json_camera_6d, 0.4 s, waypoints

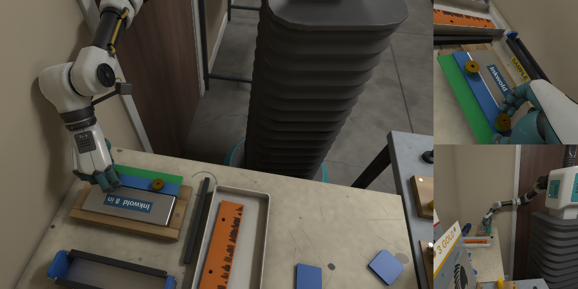R -242 71 635, 2 57 82, 31 78 -55, 33, tips 15 23 124, 23 71 125, 7 71 125, -10 40 66, -21 39 60. Base. Camera 610, -2 -57 -82
{"arm": {"position": [-0.242, 0.071, 0.635], "rotation": [0.951, -0.263, 0.164, 0.309, 0.779, -0.545], "gripper": 0.033, "thumb": [0.015, 0.023, 0.124], "index": [0.023, 0.071, 0.125], "middle": [0.007, 0.071, 0.125], "ring": [-0.010, 0.040, 0.066], "little": [-0.021, 0.039, 0.060]}, "base": [0.000, 0.000, 0.000]}

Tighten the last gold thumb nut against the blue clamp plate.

{"arm": {"position": [-0.244, 0.072, 0.633], "rotation": [0.958, -0.244, 0.147, 0.285, 0.785, -0.550], "gripper": 0.019, "thumb": [0.015, 0.029, 0.124], "index": [0.024, 0.063, 0.125], "middle": [0.007, 0.062, 0.125], "ring": [-0.010, 0.040, 0.066], "little": [-0.021, 0.039, 0.060]}, "base": [0.000, 0.000, 0.000]}
